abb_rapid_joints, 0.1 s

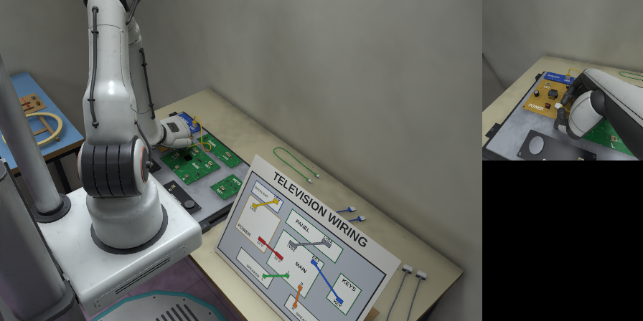R joints -53 35 143 33 -52 58, 368 386 42, 0 52 -85, 100 0 0, 1, tips 25 49 155, 26 80 157, 9 62 95, -14 59 85, -31 57 78. Torso joints 585. Base. Camera -142 -636 967, 47 57 -67, 77 -64 0
MoveAbsJ [-53.3,34.7,142.7,33.2,-51.9,58.0], vmax, fine, tool0;
g_MoveTo 0.9;
Set_thumb [25.1,49.2,154.5];
Set_index [25.7,80.3,156.9];
Set_middle [9.2,62.4,95.5];
Set_ring [-14.3,58.8,85.1];
Set_little [-30.5,57.2,77.6];
Set_torso [584.8];
Set_base [0.0,0.0,0.0];

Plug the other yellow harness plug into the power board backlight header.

MoveAbsJ [-53.4,35.8,142.3,33.4,-52.5,58.3], vmax, fine, tool0;
g_MoveTo 0.2;
Set_thumb [24.8,51.8,153.7];
Set_index [25.8,77.9,155.9];
Set_middle [9.2,62.6,95.8];
Set_ring [-14.4,58.7,84.9];
Set_little [-29.8,57.3,77.9];
